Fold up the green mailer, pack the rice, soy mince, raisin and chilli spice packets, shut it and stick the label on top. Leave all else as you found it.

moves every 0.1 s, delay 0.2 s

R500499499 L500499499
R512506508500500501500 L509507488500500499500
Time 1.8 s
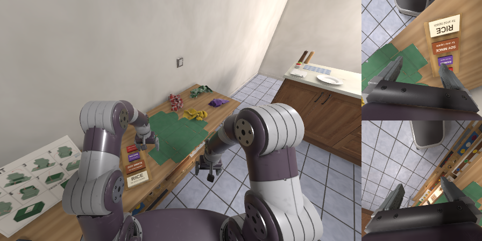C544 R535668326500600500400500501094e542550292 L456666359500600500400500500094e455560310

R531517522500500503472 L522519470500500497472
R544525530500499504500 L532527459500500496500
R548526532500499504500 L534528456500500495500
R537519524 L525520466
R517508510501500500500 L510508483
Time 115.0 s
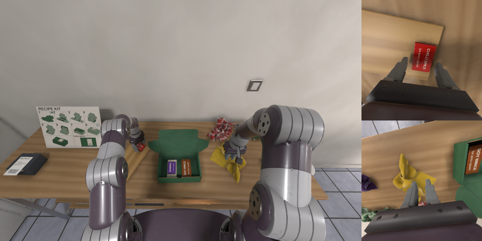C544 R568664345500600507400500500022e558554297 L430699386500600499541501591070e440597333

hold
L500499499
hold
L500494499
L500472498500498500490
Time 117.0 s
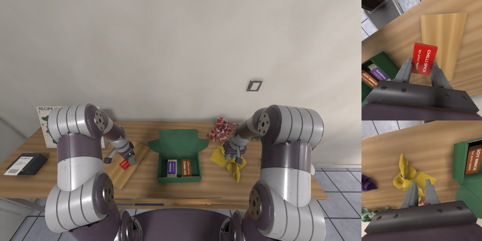C544 R568664346500600507400500500022e558554298 L433672344499600500417499556048e442559304

L560500499500466498500
L556500499500469498500
L536500498500480499500
hold
hold
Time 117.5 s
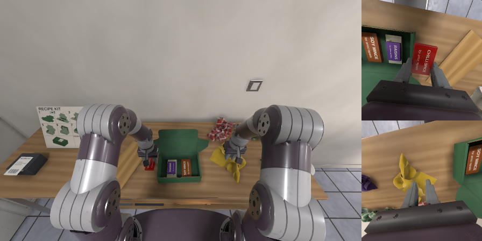C544 R567664346500600507400500500022e557554298 L463672343499600500400499500048e458558304

L499500500500500499500
hold
L500499499
hold
hold
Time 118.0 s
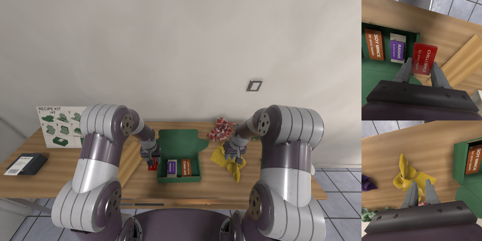C544 R567664345500600507400500500022e558554298 L464672343500600500400500497048e460558304

hold
L525500502
L551502505
L561502506
L562502506
L561503506
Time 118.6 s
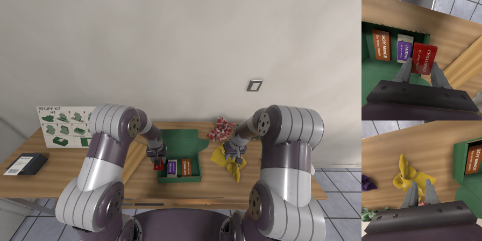C544 R568664346500600507400500500022e558554298 L475673344499600500400499497048e466559305

L558505506
L548517505
L535531505
L519541505
L506544503
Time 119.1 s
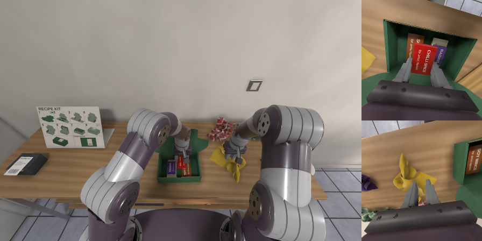C544 R567664346500600507400500500022e557554298 L505677348499600499400499497048e483568309

L499537501
R497502499501498501500 L498527499
R491519499504490509500 L499514498
R486534499507482515500 L499504499501501500512
R491526500507486511500
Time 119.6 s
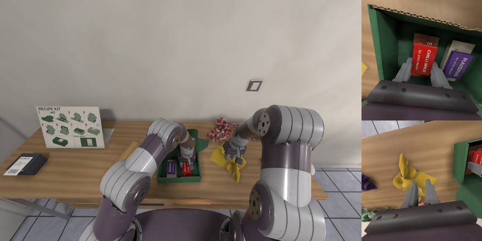C544 R567665345499600507400499499022e558554297 L510697350500600499400500497048e489583316

R497510500 L499499499500500500500
hold
L499497499
L499480500
L500460500
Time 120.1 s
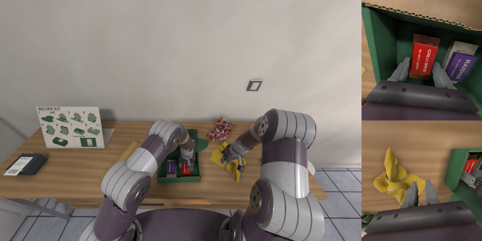C544 R563675346483598514403486481022e562561302 L510698350500600500400500498060e489583316

L499450499
L496451498
L475468498501502499500
L450487497503504497492
L436497495503505496500
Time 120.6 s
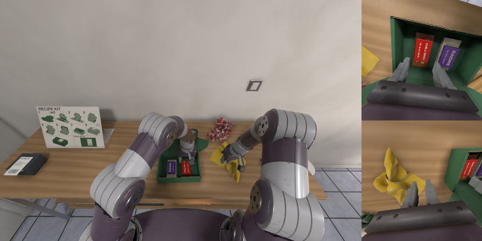C544 R563675346483598514403486481022e562561302 L510679350500600501400500498060e485570310

L434498495503506496492
L435498495504506496500
L435498494504505497492
L435498494504505497500
L435498494504506497484
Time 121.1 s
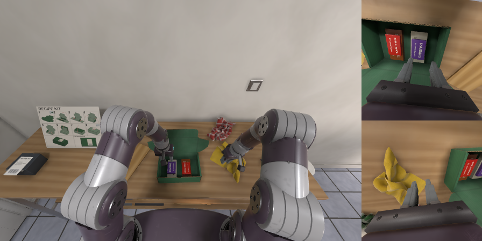C544 R564675346483598514403486481022e562561302 L479676348509599507401508508044e465561306

L434499494504506497500
L437499494504505497500
L459499496
L485500498501501501500
hold
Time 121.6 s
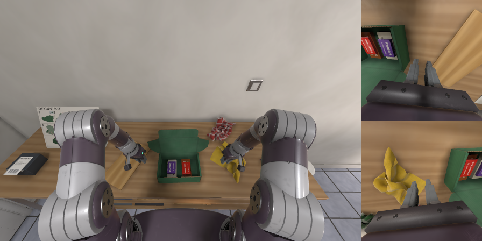C544 R564675346483598514403486481022e563561302 L445675346518597513403515519020e444561301

hold
hold
hold
R500497499 L499498499e499497503
R500494499e501497501 L499493499e499492503
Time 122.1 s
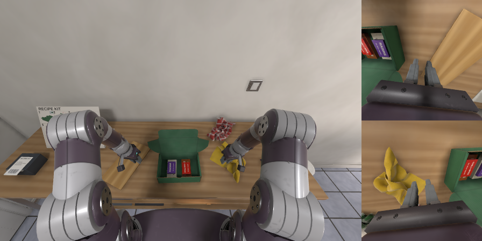C544 R563675346483598514403486481022e562561302 L441675346517598514403515520020e442561301

R500488499e499492497 L500488499e499488502
R500482499e499485497 L500482499e500483501
R500476499e500478499 L500476499e500478500
R500472499e500475499 L500472499e501475498
R500472499e500475498 L500472499e501475498
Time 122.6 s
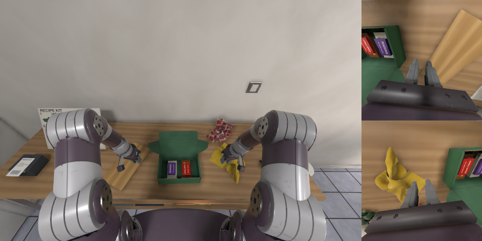C544 R564675346483598514403486481022e562561301 L441675346517598514403514520020e442561301

R500475499e500477500 L500476499e500477500
R500477499e501478501 L500477499e500478501
R500478499e501478501 L500478499e500478501
R500477499e500478500 L500477499e500478500
R500477499e500479500 L500477499e500478500
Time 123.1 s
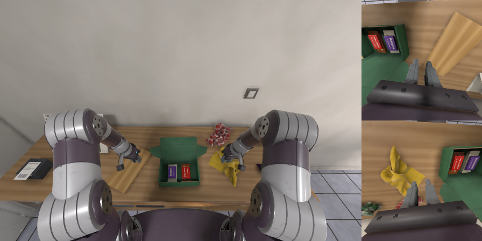C544 R564673346483598514403486481022e562560300 L441674346517598514403514520020e442560301

R500477499e500479500 L500477499e500478500
R500478499e501479501 L500478499e500479501
R500478499e501479501 L500478499e500479501
R500479499e501479501 L500478499e500479501
R500480499e501480502 L500480499e499480502
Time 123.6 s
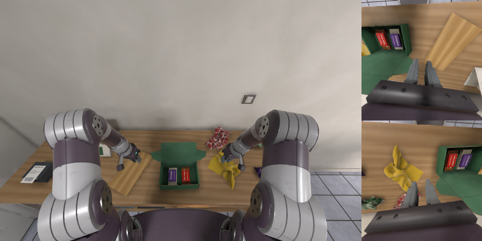C544 R564673346483598514403486481022e562560300 L441673346517598514403514520020e442560301

R500484499e501482504 L500484499e499482504
R500489499e501489503 L500490499e499489503
hold
hold
L500498498
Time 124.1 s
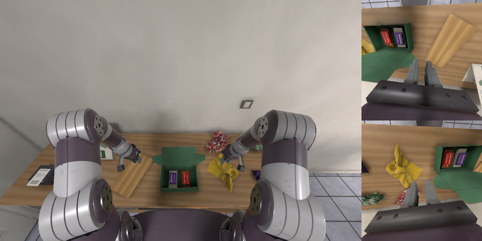C544 R564675346483598514403486481022e562561302 L441675346517598514403514520020e442561302

hold
R500499498
B498500501
B490500505
B480500509
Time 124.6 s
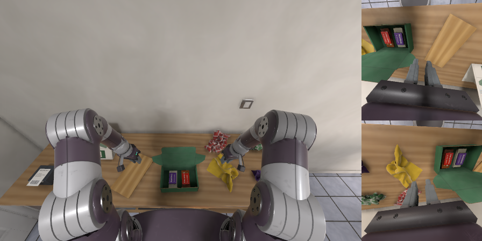C544 R564675346483598514403486481022e562561301 L441675346517598514403514520020e442561301

B477500510
B485500507
hold
hold
hold
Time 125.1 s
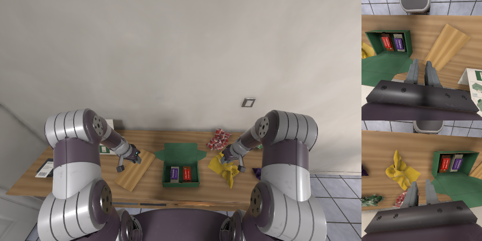C543 R564674347483598514403486481022e562561303 L441674346517597514403514520020e442560303

hold
hold
hold
hold
hold
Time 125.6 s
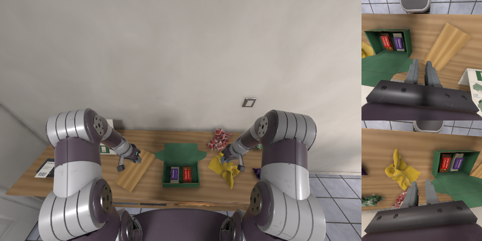C544 R564675345483598513403486481022e562561299 L441675345517598513403514520020e442560300

hold
hold
hold
hold
hold
